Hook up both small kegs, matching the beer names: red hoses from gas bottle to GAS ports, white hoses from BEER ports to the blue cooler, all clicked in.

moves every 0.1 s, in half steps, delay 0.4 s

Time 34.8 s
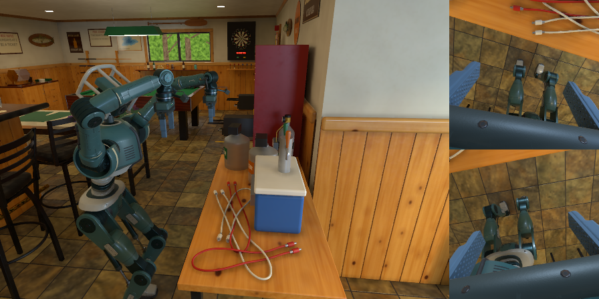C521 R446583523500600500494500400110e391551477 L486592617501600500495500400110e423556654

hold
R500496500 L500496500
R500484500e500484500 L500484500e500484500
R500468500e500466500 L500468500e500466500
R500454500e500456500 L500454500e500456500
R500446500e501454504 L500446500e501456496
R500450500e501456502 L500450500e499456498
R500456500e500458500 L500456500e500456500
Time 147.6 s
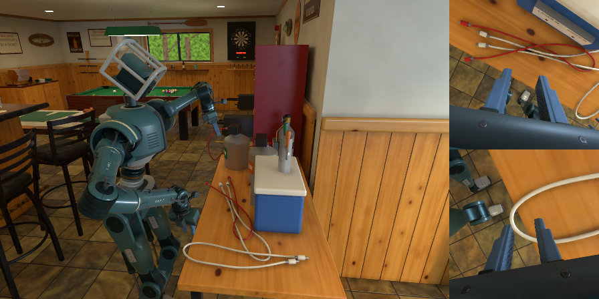C521 R468676486511595528594499466032e418597417 L496605583531595506518500402033e472560655

R578398483506510498500e532468508 L526532474502504490500
R578398485506512498500 L524532474502504490500
R576398485506512498500 L524532474500504492500
R578398483506512496500 L526532474500504492500
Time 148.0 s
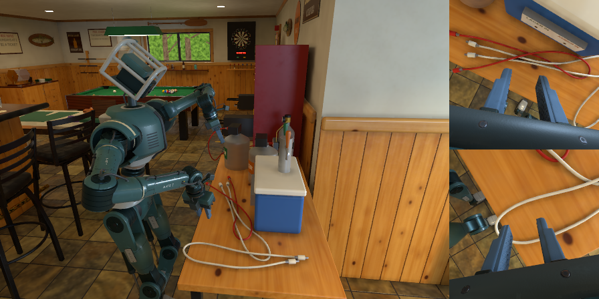C521 R485654482515594531591500458033e420591417 L501612577538592506515500401033e477562649

R572406485504510496500 L524530476502504490500
R544442491502506498500 L514520484
R516478498 L504508494e502496494
hold
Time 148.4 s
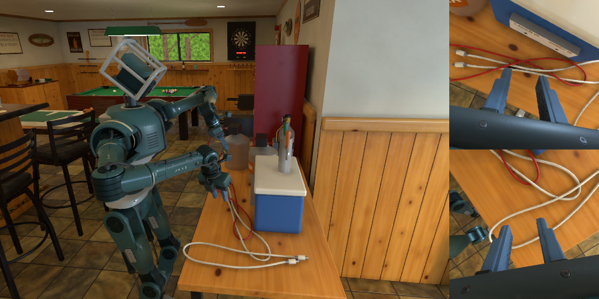C521 R501633479519592534587500451033e427585419 L507619571544590506513500401033e481564644

hold
hold
hold
R500502498
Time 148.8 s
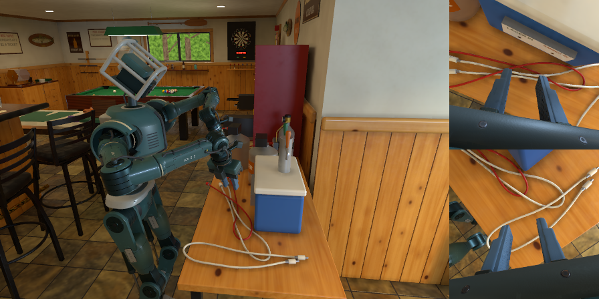C521 R509622477521591534585500447033e433582421 L509622569547588506511500401033e484566640

R500504498
hold
hold
hold
B500500503
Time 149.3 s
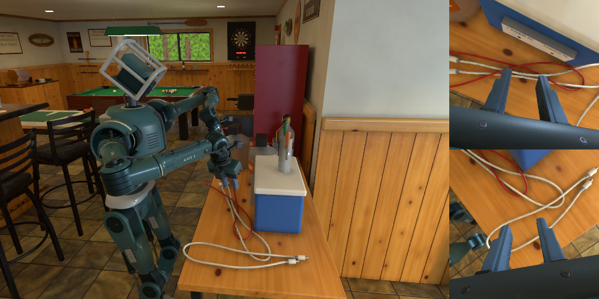C521 R509622477521591534585500447033e433582421 L509622569547588506511500401033e484565640

B500501512
B499502524
B498503537
B498503549
B498504560
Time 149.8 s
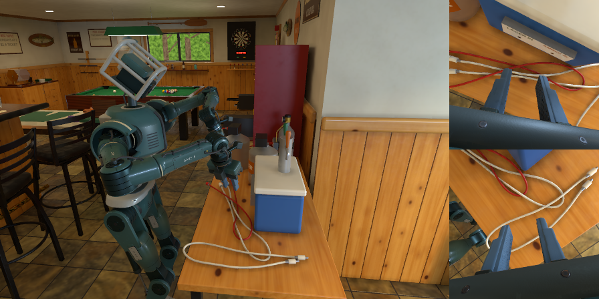C521 R509623477521591534585500448033e433582421 L509622569547588506511500401033e484565640

B498505568
B497505573
B497505576
B497505578
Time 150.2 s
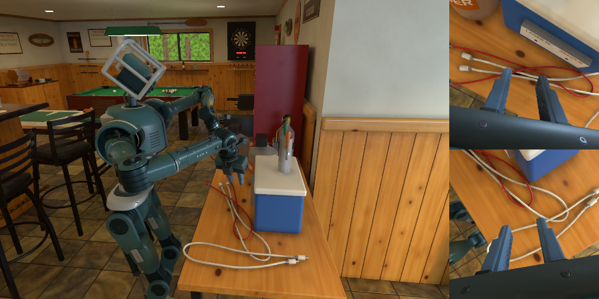C521 R515623487519591536589500455033e446582426 L507622579547588510519500402033e474565650

B497506577
B497505573
B498505567
B498504559
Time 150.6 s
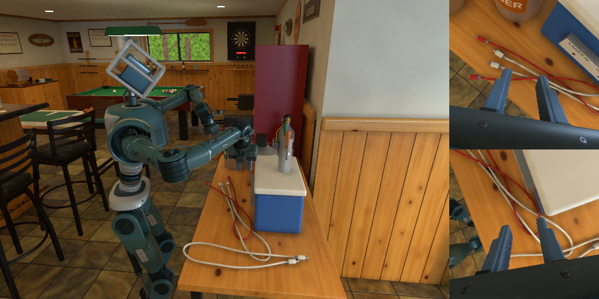C521 R525623519510591539597500476033e470582442 L496622606543588520541500409033e450565666

B498504550
B498503539
B499502526
B500500513
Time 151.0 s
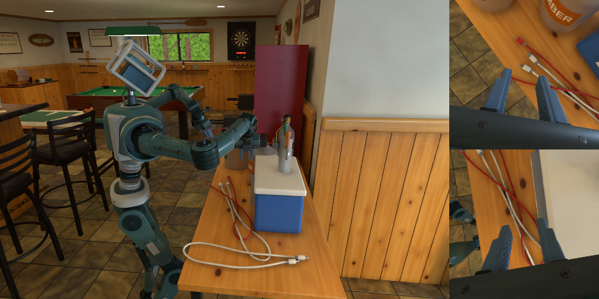C521 R528623549501592540600500498033e491582462 L481622628538588529560500420033e423565677

hold
hold
hold
hold
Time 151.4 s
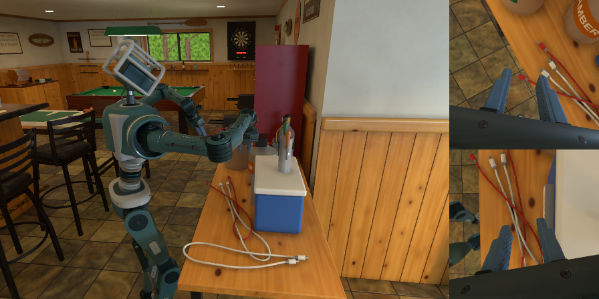C521 R526623566496592540600500509033e500582476 L471622638534588533569500427033e407565680

hold
hold
R507516500 L530532477500482500500
R513530500 L558566456500464500500
